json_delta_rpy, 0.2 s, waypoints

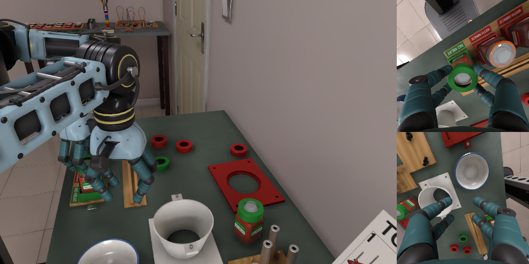R 374 -271 189, 0 1 -100, -95 30 0, 35, tips 19 -26 131, 19 25 131, -19 25 131, -19 -25 131. L 279 -54 108, 0 1 -100, 50 86 1, 34, tips 19 25 130, 19 -25 131, -19 -26 131, -19 26 131. Base. Camera 396 -683 538, 22 83 -51, 97 -25 2

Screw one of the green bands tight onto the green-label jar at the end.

{"right": {"position": {"x": 0.0, "y": 0.1, "z": 0.0}, "grip": 0.32, "thumb": {"thumb_x": 0.0, "thumb_y": -0.2, "thumb_z": 0.0}, "index": {"index_x": 0.0, "index_y": 0.4, "index_z": 0.0}, "middle": {"middle_x": 0.0, "middle_y": -0.4, "middle_z": 0.3}, "ring": {"ring_x": 0.0, "ring_y": 0.4, "ring_z": 0.1}}, "left": {"position": {"x": -0.3, "y": 0.3, "z": -2.4}, "grip": 0.17, "thumb": {"thumb_x": -0.8, "thumb_y": -17.5, "thumb_z": -5.5}, "index": {"index_x": 0.5, "index_y": 30.6, "index_z": -12.8}, "middle": {"middle_x": 0.0, "middle_y": 30.3, "middle_z": -12.4}, "ring": {"ring_x": 0.5, "ring_y": -30.6, "ring_z": -12.8}}, "base": {"forward": 0.0, "left": 0.1, "turn_left": 0.0}}
